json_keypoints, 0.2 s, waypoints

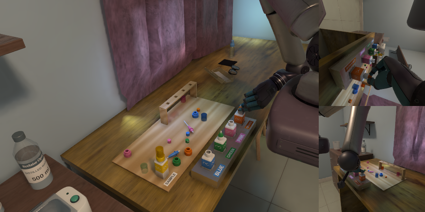R 298 -162 106, 81 16 -57, -19 98 2, 0, tips 13 36 125, 16 57 126, 7 45 63, -10 43 56, -22 42 51. Base. Camera 61 619 635, 53 -65 -54, -81 -58 -9
{"arm": {"points": [201.2, -181.8, 174.4, 299.8, -172.1, 105.9, 296.0, -152.4, 106.2], "thumb": [13.2, 36.5, 124.9], "index": [15.8, 56.9, 126.2], "middle": [6.9, 45.4, 62.6], "ring": [-10.1, 43.0, 56.2], "little": [-22.0, 41.9, 51.1]}, "base": [0.0, 0.0, 0.000]}

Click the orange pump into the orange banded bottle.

{"arm": {"points": [203.0, -181.0, 180.9, 300.9, -171.8, 111.4, 297.2, -152.1, 111.6], "thumb": [17.3, 53.5, 119.4], "index": [18.8, 40.0, 120.1], "middle": [6.9, 44.9, 62.6], "ring": [-10.3, 42.4, 56.5], "little": [-21.5, 41.5, 51.6]}}
